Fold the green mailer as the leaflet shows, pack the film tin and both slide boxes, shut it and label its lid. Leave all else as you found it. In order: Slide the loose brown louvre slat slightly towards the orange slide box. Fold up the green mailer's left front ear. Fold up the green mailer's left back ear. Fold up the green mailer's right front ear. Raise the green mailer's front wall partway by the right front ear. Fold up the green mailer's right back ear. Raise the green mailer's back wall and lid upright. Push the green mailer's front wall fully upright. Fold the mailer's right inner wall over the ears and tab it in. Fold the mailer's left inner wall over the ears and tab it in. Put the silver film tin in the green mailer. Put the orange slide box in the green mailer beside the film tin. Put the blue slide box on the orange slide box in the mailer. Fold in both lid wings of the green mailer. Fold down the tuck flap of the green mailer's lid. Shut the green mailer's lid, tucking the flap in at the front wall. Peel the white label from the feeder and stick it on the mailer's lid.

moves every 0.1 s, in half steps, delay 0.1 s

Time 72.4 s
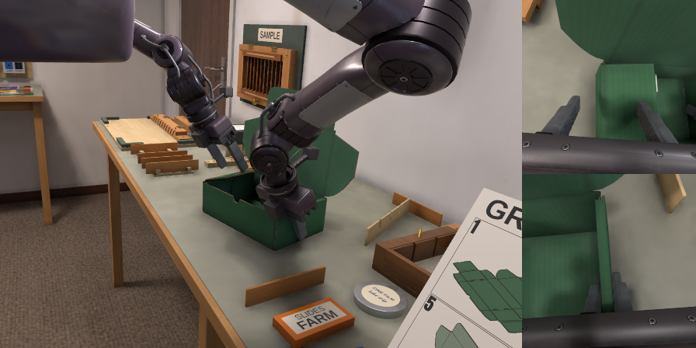C518 R524594448535588533569500428009e537496365 L487574489551585517560480423076e388483508

L496522500500502500500
hold
hold
L498502499500502500476
hold
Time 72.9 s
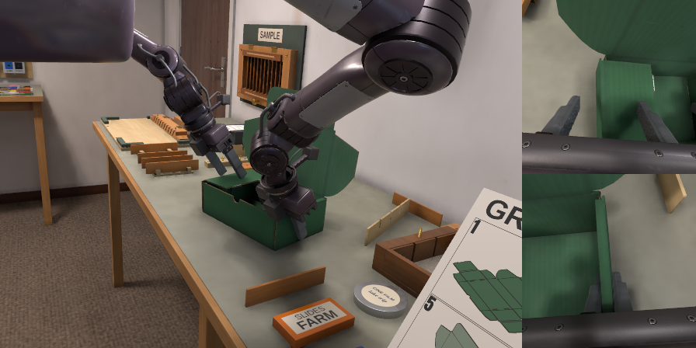C518 R524594448535588533569500428009e537496365 L486577489552584516559479422076e387485507

hold
hold
L498500499
hold
L501500498
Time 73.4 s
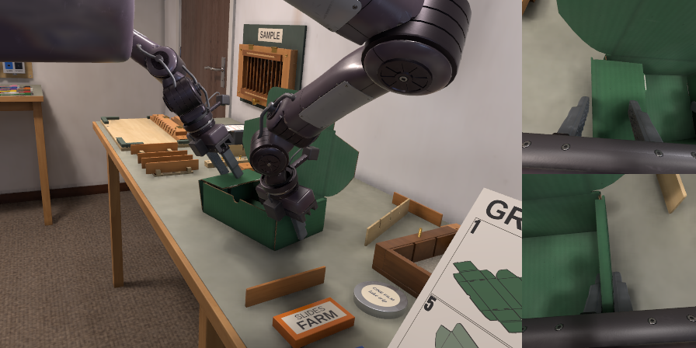C518 R524594448535588533569500428009e537496365 L486578489552584516558478422052e386485507

L512502488
L521506479503498504500
L515520483509492509500e554516494
L503532493516488514500e560518491
L498524499512492512500
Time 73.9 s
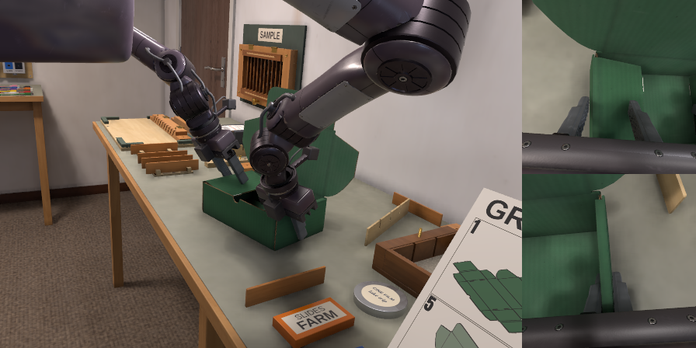C518 R524594448535588533569500428009e537496365 L489581486548585521562484423052e393487507

hold
hold
hold
L493514506506494505478
L489528510513490510500
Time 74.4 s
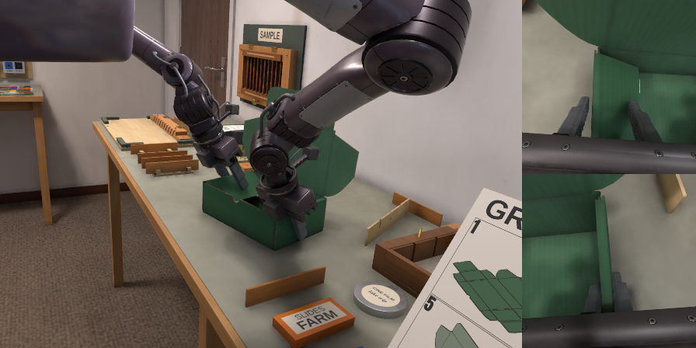C518 R524594448535588533569500428009e537496365 L489583487544586526565490424052e398489506

L485536513511492510500
L483536516507494508500
L488534512
L493528506
L489524508503500504469
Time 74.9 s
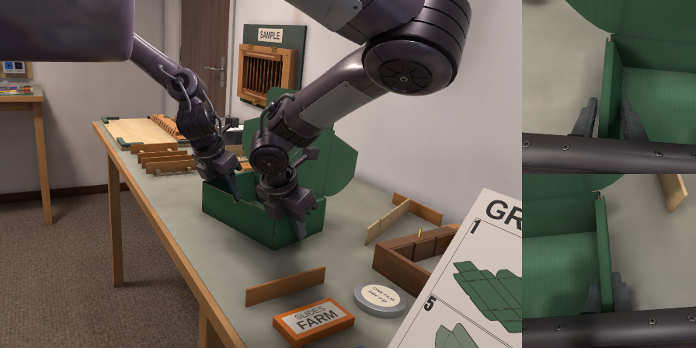C518 R524594448535588533569500428009e537496365 L487591489537586534569498428031e402493503

L489516508503500504500
L489514510
hold
hold
hold
hold
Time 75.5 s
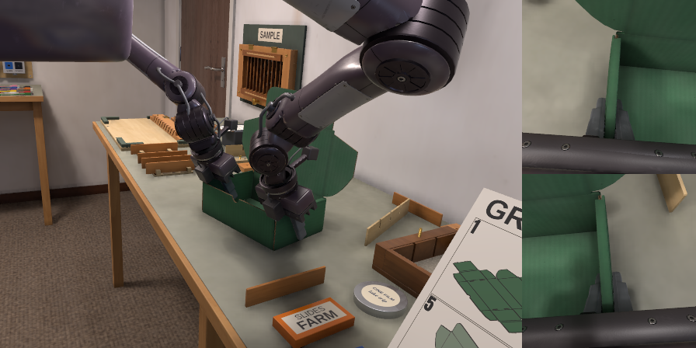C518 R523594448535588533569500428009e537496365 L486592490537586535569500428009e402494503

hold
L497522501
L497530501e513506495
hold
L496532500499500502511
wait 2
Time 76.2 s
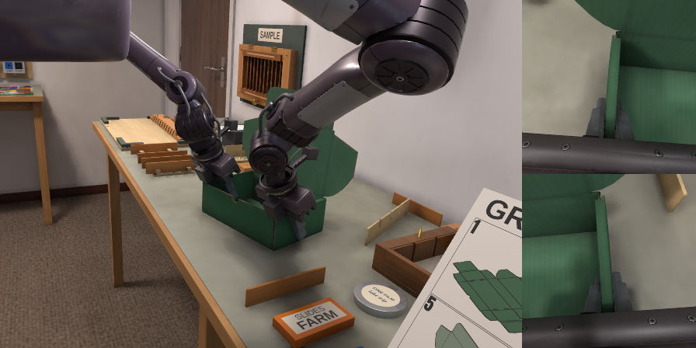C518 R523594448535588533569500428009e536496365 L486592490537586535569500428009e403493503

hold
hold
hold
hold
hold
